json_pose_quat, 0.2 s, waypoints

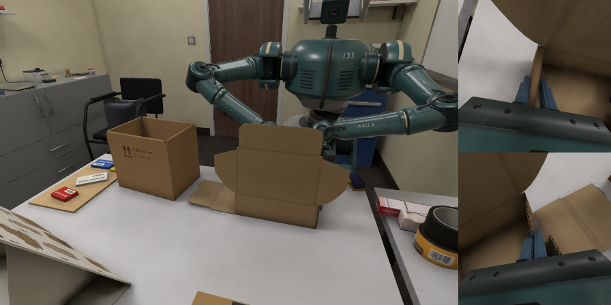R 489 -197 31, 64 -18 -75, -27 -96 0, 2. L 493 -1 36, 54 0 -84, -1 -100 -1, 20. Base. Camera 1105 -47 478, -86 -28 -43, -30 95 -2
{"right": {"position": [0.489, -0.197, 0.031], "rotation": [0.049, 0.926, -0.126, 0.352], "gripper": 0.002}, "left": {"position": [0.493, -0.001, 0.036], "rotation": [0.002, -0.959, 0.004, -0.282], "gripper": 0.020}, "base": [0.000, 0.000, 0.000]}

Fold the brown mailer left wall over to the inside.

{"right": {"position": [0.490, -0.198, 0.019], "rotation": [0.049, 0.924, -0.130, 0.355], "gripper": 0.000}, "left": {"position": [0.494, 0.003, 0.033], "rotation": [-0.033, -0.961, -0.007, -0.276], "gripper": 0.010}}
